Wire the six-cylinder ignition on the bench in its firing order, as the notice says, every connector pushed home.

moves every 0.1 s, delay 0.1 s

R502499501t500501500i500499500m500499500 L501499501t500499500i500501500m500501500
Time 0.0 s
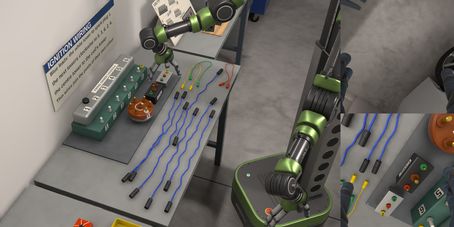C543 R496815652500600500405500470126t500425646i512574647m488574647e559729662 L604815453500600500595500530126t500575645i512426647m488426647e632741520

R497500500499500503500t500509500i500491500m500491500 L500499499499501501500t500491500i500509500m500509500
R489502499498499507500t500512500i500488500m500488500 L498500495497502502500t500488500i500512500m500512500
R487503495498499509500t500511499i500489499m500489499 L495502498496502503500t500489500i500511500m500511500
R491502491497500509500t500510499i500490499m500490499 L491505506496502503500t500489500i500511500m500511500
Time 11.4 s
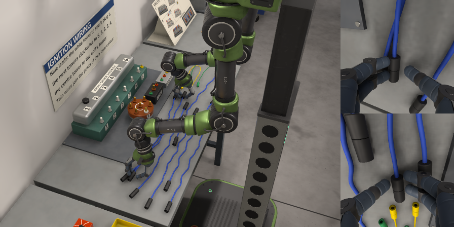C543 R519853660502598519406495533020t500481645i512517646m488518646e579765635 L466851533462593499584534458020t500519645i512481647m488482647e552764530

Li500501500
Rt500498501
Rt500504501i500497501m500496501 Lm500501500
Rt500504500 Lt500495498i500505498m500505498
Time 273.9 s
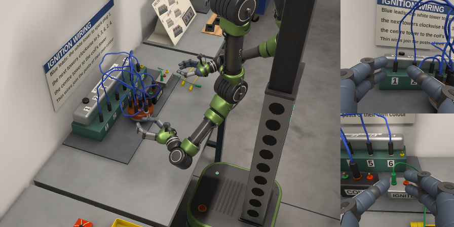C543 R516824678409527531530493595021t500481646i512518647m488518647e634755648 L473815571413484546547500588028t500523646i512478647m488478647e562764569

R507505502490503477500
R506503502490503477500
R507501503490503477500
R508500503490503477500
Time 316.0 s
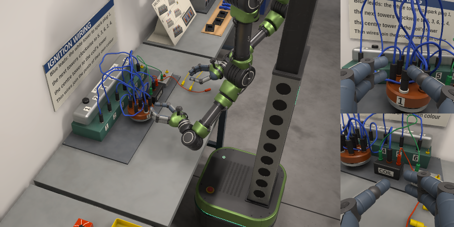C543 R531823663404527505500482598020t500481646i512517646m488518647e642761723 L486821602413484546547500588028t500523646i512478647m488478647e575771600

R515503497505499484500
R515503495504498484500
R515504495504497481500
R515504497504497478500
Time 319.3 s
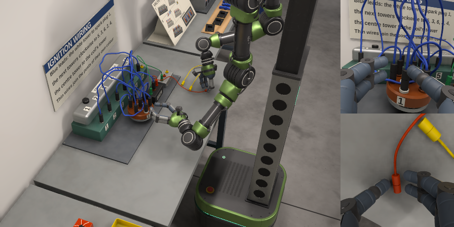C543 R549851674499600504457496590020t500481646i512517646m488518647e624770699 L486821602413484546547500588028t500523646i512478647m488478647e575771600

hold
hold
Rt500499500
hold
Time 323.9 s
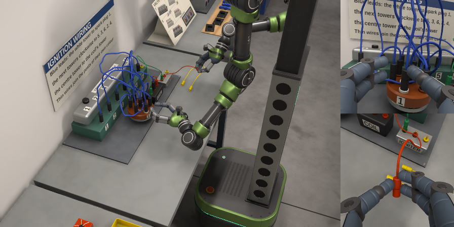C543 R539824680431572502486484598006t500487645i512510647m488510647e657758699 L486821602413484546547500588028t500523646i512478647m488478647e575771600

R487480508498508523500
R486478508498508523500
R484475508499509523500
R482473508499509522500
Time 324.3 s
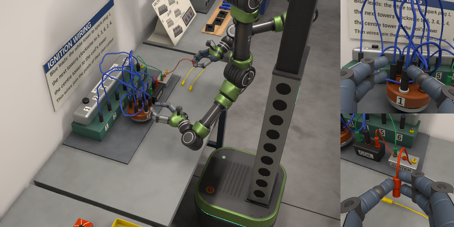C543 R534817682415553507499485599006t500487645i512510647m488510647e662755699 L486821602413484546547500588028t500523646i512478647m488478647e575771600

R480471508500509522500
R480471508500509520500
R483476506500508516500
R488482505500506512500
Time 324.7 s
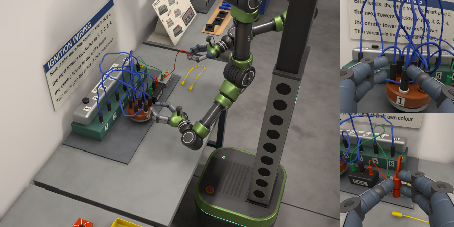C543 R527807685406531516512487598006t500487645i512510647m488510647e661755703 L486821602413484546547500588028t500523646i512478647m488478647e575771600

R493489503
hold
hold
hold
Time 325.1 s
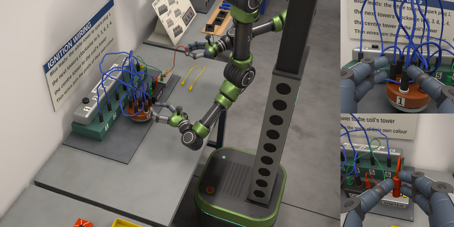C543 R525803686405524519517488598006t500487645i512510647m488510647e660756705 L486821602413484546547500588028t500523646i512478647m488478647e575771600

hold
R498507501500500502500
R497515502500500503500
R495523503500501505500
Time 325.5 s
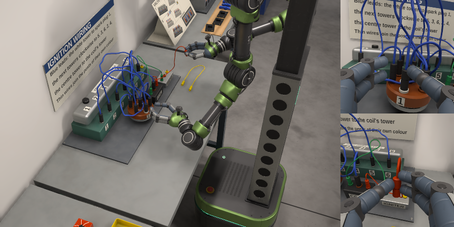C543 R525804686405523519517488598006t500487645i512510647m488510647e660756705 L486821602413484546547500588028t500523646i512478647m488478647e575771600

R494526503500501506500
R494528503500501507500
R494528503500502507500
R494529504501503507500
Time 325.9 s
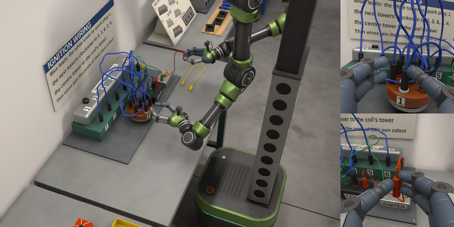C543 R523812687404517520519489598006t500487645i512510647m488510647e655759703 L486821602413484546547500588028t500523646i512478647m488478647e575771600

R493529504503504507500
R492530504504505507500
R490529504504506507500
R483525505503505505500
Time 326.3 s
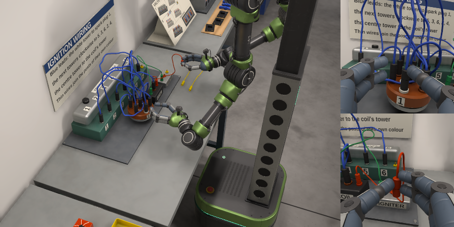C543 R520822688403508525524489597006t500487645i512510647m488510647e647763703 L486821602413484546547500588028t500523646i512478647m488478647e575771600

R474519506503503503500
R467514506
R464511505
R465510504
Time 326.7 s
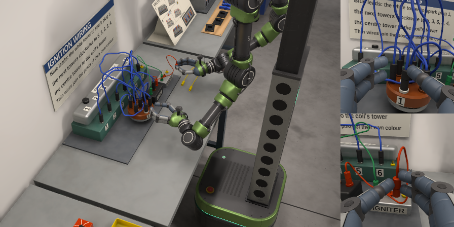C543 R512828690404504528527487595006t500487645i512510647m488510647e636767701 L486821602413484546547500588028t500523646i512478647m488478647e575771600

R467510503
R471510502
R476510501
R484510501
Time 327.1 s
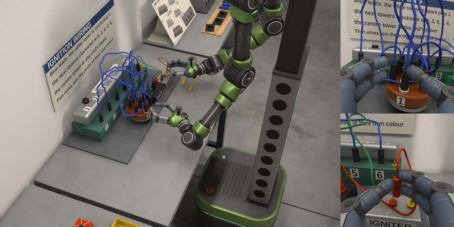C543 R501831691404504528527487595006t500487645i512510647m488510647e625770699 L486821602413484546547500588028t500523646i512478647m488478647e575771600

R490509500
R495507500
hold
R500501500
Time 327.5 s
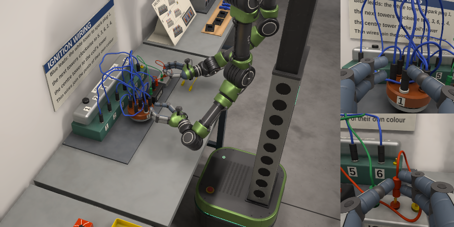C543 R497834691404504528527487595006t500487645i512510647m488510647e619771698 L486821602413484546547500588028t500523646i512478647m488478647e575771600

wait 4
R502499500
hold
hold
hold
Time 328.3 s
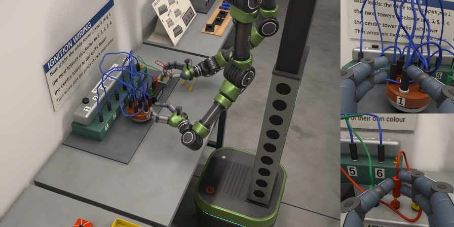C543 R498834691404504528527487595006t500487645i512510647m488510647e619771698 L486821602413484546547500588028t500523646i512478647m488478647e575771600

R500502499499500500500
R500505499
R500507499499501499500
R501507499
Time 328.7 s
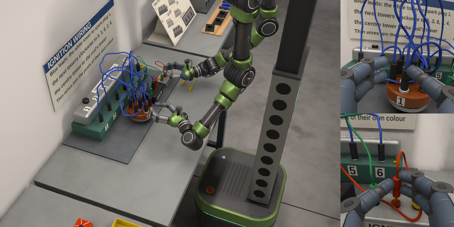C543 R497835691404504528527487595006t500487645i512510647m488510647e618771698 L486821602413484546547500588028t500523646i512478647m488478647e575771600

R501506499
R502506500500500500500
R502505500
Rt500507497i500495498m500493497
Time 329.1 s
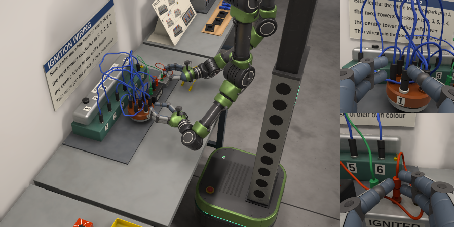C543 R497837691404505529528487595006t500488645i512510647m488510647e616771698 L486821602413484546547500588028t500523646i512478647m488478647e575771600

Rt500508497i500494498m500492497
Rt500509496i500493497
Rt500509497
hold
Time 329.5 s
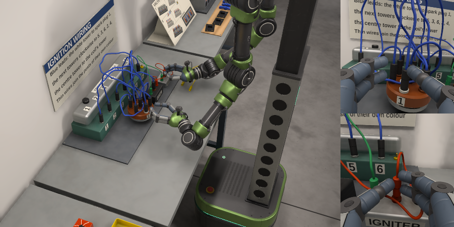C543 R497838691404505529528487595005t500488645i512510646m488510647e616771698 L486821602413484546547500588028t500523646i512478647m488478647e575771600

R501503500t500516493i500488495m500486494
R501505501t500525486i500480490m500478489
R501508501t500529482i500476487m500475486
R502510501
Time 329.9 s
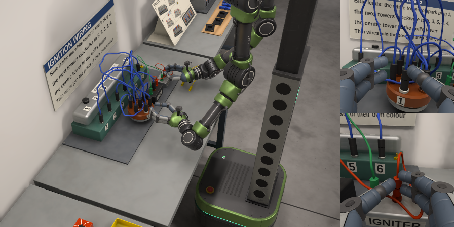C543 R497838691404504528528487595003t500490644i512510646m488510647e615771698 L486821602413484546547500588028t500523646i512478647m488478647e575771600

R502512500
R502512500t500526484
R502512501
hold
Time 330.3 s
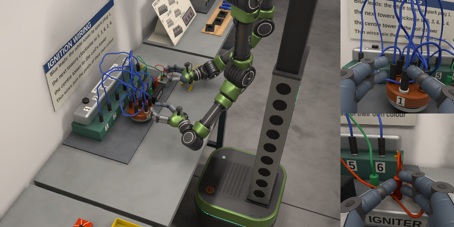C543 R497839691404503528528487595002t500491643i512510646m488510647e613771697 L486821602413484546547500588028t500523646i512478647m488478647e575771600

R503510501
R502507501
R502503502
R502500502
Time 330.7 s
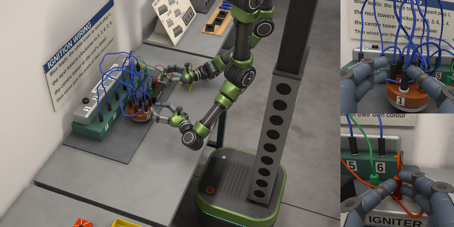C543 R497839691404503529528487595002t500491643i512510646m488510647e612771697 L486821602413484546547500588028t500523646i512478647m488478647e575771600

R502499502
R502499501t500525486i500478489m500476488
Rt500521489i500481491m500479490
Rt500518491i500484492m500482491
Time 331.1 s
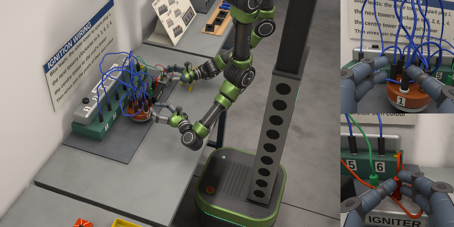C543 R497839691404505529528487595002t500491644i512510646m488510647e614771698 L486821602413484546547500588028t500523646i512478647m488478647e575771600

Rt500514493i500487494m500485493
Rt500510496i500490496m500488495
Rt500508497i500492497m500490496
R501500500t500505498i500496498m500494497
Rt500497500i500503499m500502499
R500500499t500492501i500507500m500507500
Rt500492501i500508500m500508500
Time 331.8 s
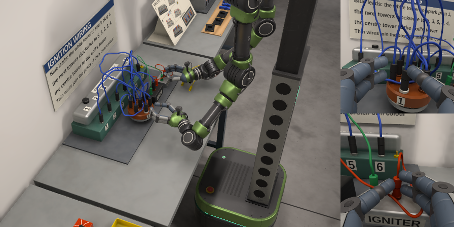C543 R498839691404505529528487595007t500488644i512512646m488512647e615771698 L486821602413484546547500588028t500523646i512478647m488478647e575771600

Rt500493501
Rt500497501
Ri500501500
R501499499
R504496498t500501500m500500499
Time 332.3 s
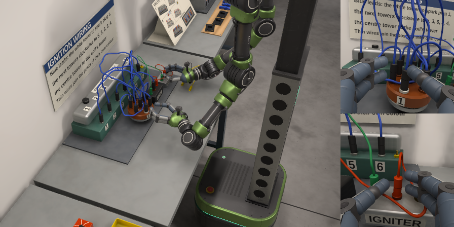C543 R497839691404505529528487595021t500480646i512518646m488518647e614771698 L486821602413484546547500588028t500523646i512478647m488478647e575771600

R508491498m500500499
R514487496
R519483495
R527481496500499499500
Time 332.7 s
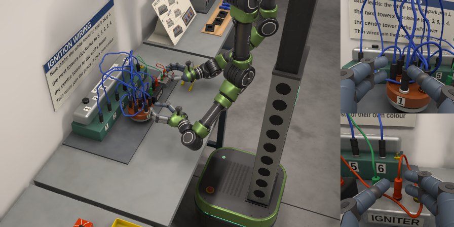C543 R500837690404505529528487595020t500481646i512518646m488518646e618771698 L486821602413484546547500588028t500523646i512478647m488478647e575771600

R533479498499498498500
R533480502499496496500
R528481506499495495500
R524482510499495494500
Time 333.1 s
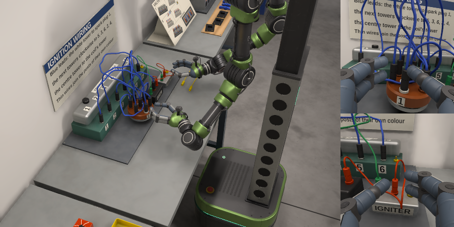C543 R509830689404509526525487596020t500481646i512518646m488518646e631769700 L486821602413484546547500588028t500523646i512478647m488478647e575771600

R521483511498495494500
R519484511498495494500
R517487510499496494500
R512491507499497495500
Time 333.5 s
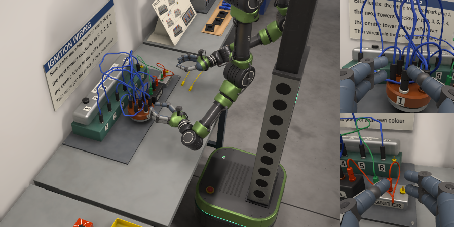C543 R516825692403515520518488598020t500481646i512518646m488518646e643765697 L486821602413484546547500588028t500523646i512478647m488478647e575771600

hold
R503498501500499499500
hold
R501500500
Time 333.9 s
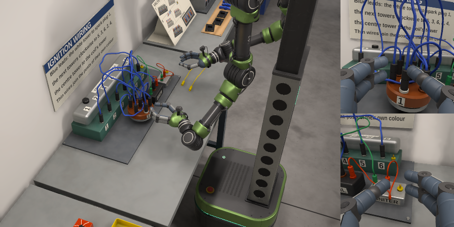C543 R518824694403519518516488598020t500481646i512518646m488518646e647763693 L486821602413484546547500588028t500523646i512478647m488478647e575771600

hold
R500500500499501500500
R500500501497503498500
R499500502494505497500
R498500503491509495500
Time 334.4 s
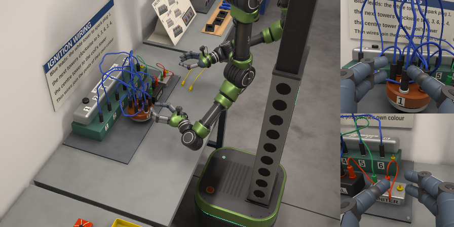C543 R518824694404520519517489598020t500481646i512518646m488518646e647763693 L486821602413484546547500588028t500523646i512478647m488478647e575771600

R498501504488512493500
R498501503486513492500
R499501503485514491500
R499502503485515491500
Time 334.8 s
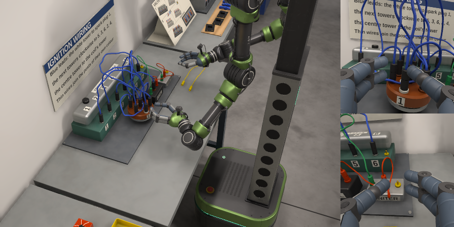C543 R518824695409530528529500596020t500481646i512518646m488518646e648763697 L486821602413484546547500588028t500523646i512478647m488478647e575771600

R499501502485515491500
R499502502485516491500
R499501501486515492500
R500501501488512494500
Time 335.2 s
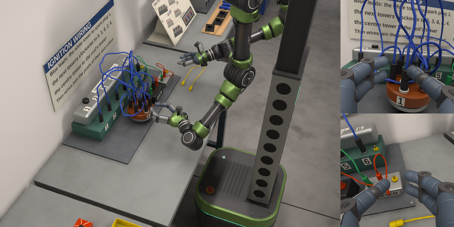C543 R517825696418544536545512588020t500481646i512518646m488518646e647763702 L486821602413484546547500588028t500523646i512478647m488478647e575771600

R500502499491509494500
R501502499492508495500
R500500500493508496500
R500499500493508497500
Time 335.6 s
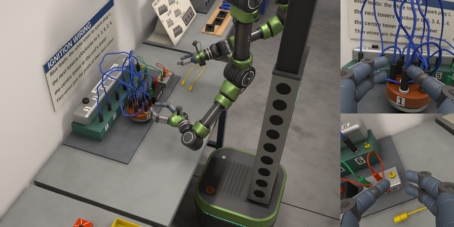C543 R517826696425554539556518581020t500481646i512518646m488518646e646764705 L486821602413484546547500588028t500523646i512478647m488478647e575771600

R499499500494508497500
R500500500494508497500
R500501499493508496500
R500501498490511495500
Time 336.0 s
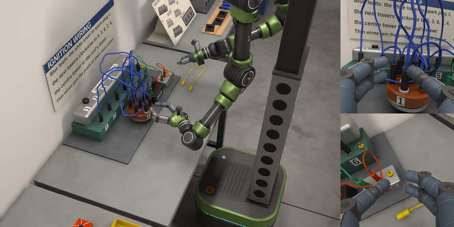C543 R517826696431560541563521575020t500481646i512518646m488518646e644764706 L486821602413484546547500588028t500523646i512478647m488478647e575771600

R499501498488513494500
R499501497487515492500
R500502496486516492500
R501502495485516491500
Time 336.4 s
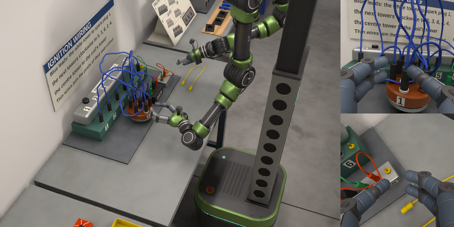C543 R517827696442570542575525561020t500481646i512518646m488518646e642765707 L486821602413484546547500588028t500523646i512478647m488478647e575771600

R501502495485517491500
R501503495486517491500
R501505495486517491500
R501505495486516492500
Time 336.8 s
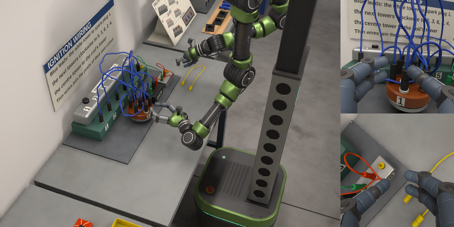C543 R518828694457581539587526542020t500481646i512518646m488518646e637767706 L486821602413484546547500588028t500523646i512478647m488478647e575771600

R501506495486516492500
R501507495486517492500
R501509496486517491500
R502510496486517491500
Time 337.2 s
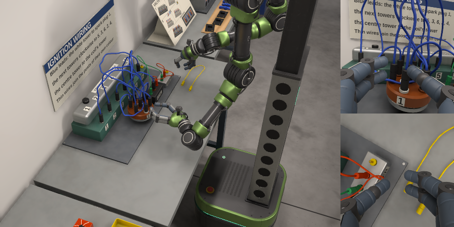C543 R518831692471590532595522521020t500481646i512518646m488518646e632768705 L486821602413484546547500588028t500523646i512478647m488478647e575771600

R502511496485517491500
R502512496486517492500
R502513497486517492500
R501513497486517492500
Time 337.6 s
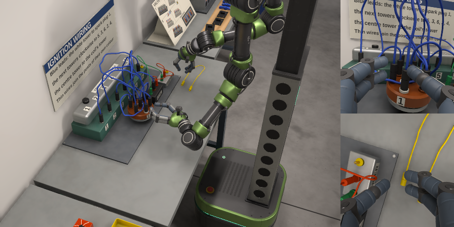C543 R519835691486597521599515500020t500481646i512518646m488518646e627769702 L486821602413484546547500588028t500523646i512478647m488478647e575771600

R501514498486517491500
R501513498487516491500
R501513497488515492500
R501510497490512494500
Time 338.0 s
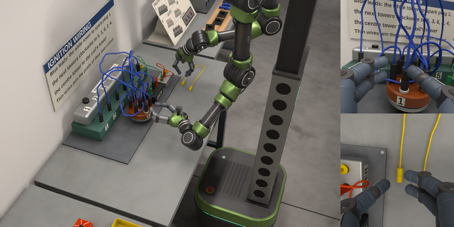C543 R519839690498600507598503480020t500481646i512518646m488518646e622770700 L486821602413484546547500588028t500523646i512478647m488478647e575771600

R501507498492509495500
hold
R501501499498503499500
hold
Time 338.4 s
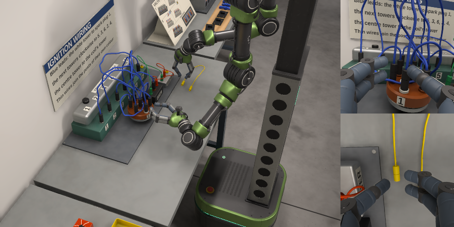C543 R519842689504600499595496470020t500481646i512518646m488518646e618771699 L486821602413484546547500588028t500523646i512478647m488478647e575771600

hold
R501500500500500500500
hold
R501504501
R502511502
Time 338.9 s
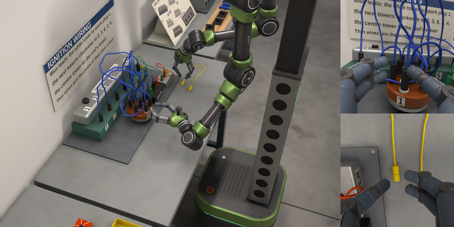C543 R519842689504600499595496470020t500481646i512518646m488518646e618771699 L486821602413484546547500588028t500523646i512478647m488478647e575771600

R502518503
R502524503500501500500
R502525503
R501523502
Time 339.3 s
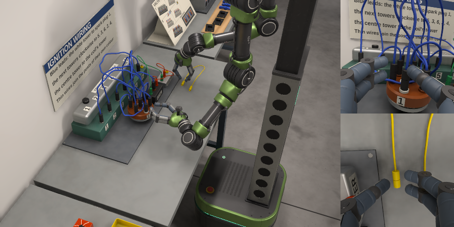C543 R520848690504600499595496469020t500481646i512518646m488518646e618771698 L486821602413484546547500588028t500523646i512478647m488478647e575771600

R501516501
R501509500
hold
Rt500499500m500500501
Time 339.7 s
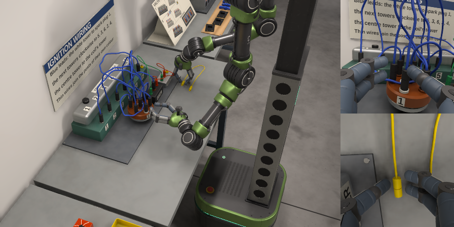C543 R520853690504600499595496469020t500482645i512518646m488518646e616771698 L486821602413484546547500588028t500523646i512478647m488478647e575771600

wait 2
Rt500504500i500495500m500495500
hold
Rt500504500m500494500
Rt500504500i500495500m500495500
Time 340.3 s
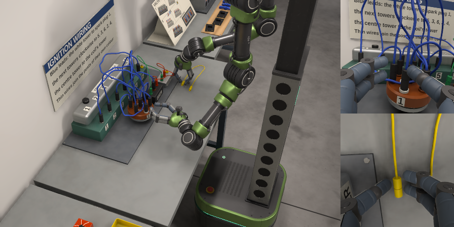C543 R520853690503600499595497469014t500484645i512515646m488515647e616771698 L486821602413484546547500588028t500523646i512478647m488478647e575771600

Rt500504500i500495500m500495500
Rt500504500i500495500m500499499
Rt500499500i500495500m500500499
Rt500503499i500498499m500496499
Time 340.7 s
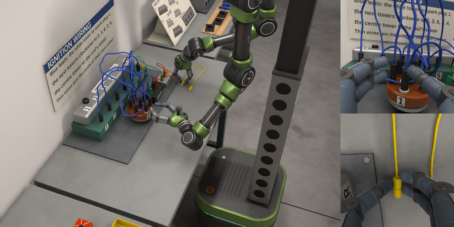C543 R520853690503600499595497469008t500487645i512511647m488512647e616771698 L486821602413484546547500588028t500523646i512478647m488478647e575771600

Rt500506498i500496498m500493498
Rt500509497i500494497m500491498
Rm500492497
hold
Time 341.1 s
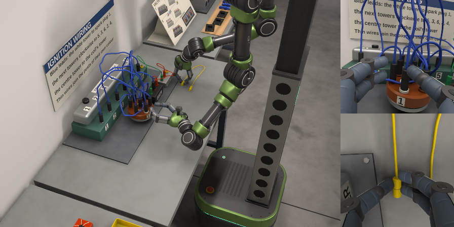C543 R520853690503600499595496469006t500487645i512510646m488511647e616771698 L486821602413484546547500588028t500523646i512478647m488478647e575771600

R502499500t500508497
R502495501t500507497i500495498
R502490502t500505498i500497498m500495498
R501485502
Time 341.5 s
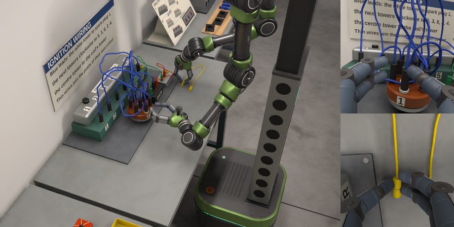C543 R520853690504600499595496469006t500487645i512510646m488510647e616771698 L486821602413484546547500588028t500523646i512478647m488478647e575771600

R501483502
R502483502i500496499
R502486501
hold
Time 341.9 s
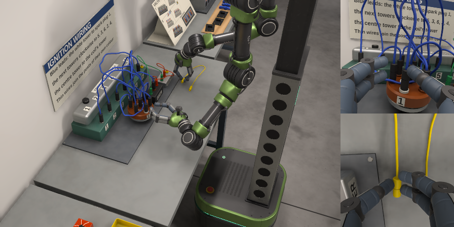C543 R520848691504600499595496469006t500487645i512510646m488510647e618771698 L486821602413484546547500588028t500523646i512478647m488478647e575771600

hold
hold
hold
R500497502501498501500
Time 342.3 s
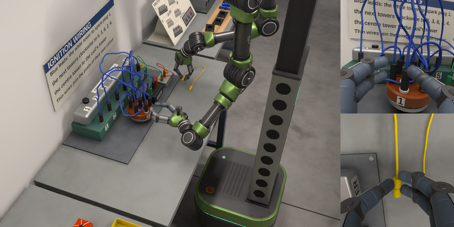C543 R520846691504600499595496469006t500487645i512510646m488510647e618771698 L486821602413484546547500588028t500523646i512478647m488478647e575771600

R499494503503496503500
R497490506507493506500
R495485507510490509500
R495482508512487511500
